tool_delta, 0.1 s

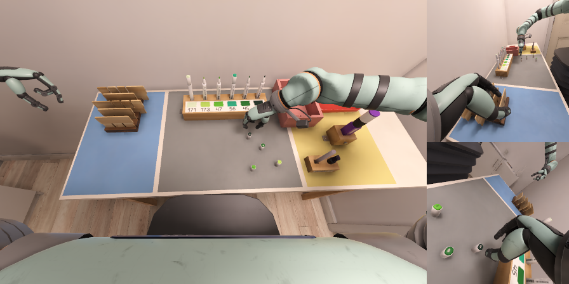R 133 474 288, -1 100 3, -100 -1 1, 14, tips 13 20 105, 13 58 105, 6 36 62. L -437 347 285, 36 82 -44, -76 -1 -64, 15, tips 13 -20 104, 13 -59 105, 6 -36 62. Base. Head 0 57. Camera 552, 0 90 44, 100 0 0

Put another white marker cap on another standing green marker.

R504499510502502501499t500500500i500500500m500500500 L499500500500500500501t500500500i500500500m500500500 B500500500
